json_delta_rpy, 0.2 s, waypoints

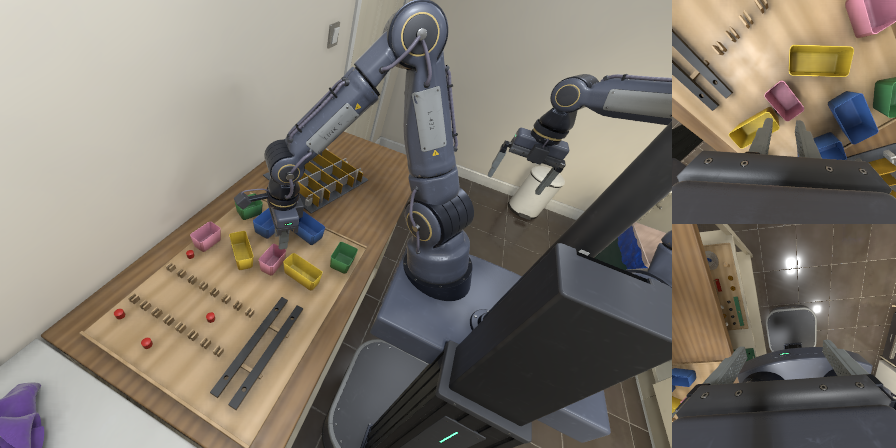R 304 52 284, 0 0 -100, 0 -100 0, 110. L -55 517 114, 0 1 -100, 70 72 1, 32. Base. Camera -503 248 695, 68 21 -70, 43 -89 15

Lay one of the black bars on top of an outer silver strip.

{"right": {"position": {"x": 0.1, "y": 0.1, "z": -0.1}}, "left": {"position": {"x": -47.2, "y": -15.1, "z": -0.8}, "rotation": {"roll": -0.1, "pitch": 0.0, "yaw": 10.0}}}
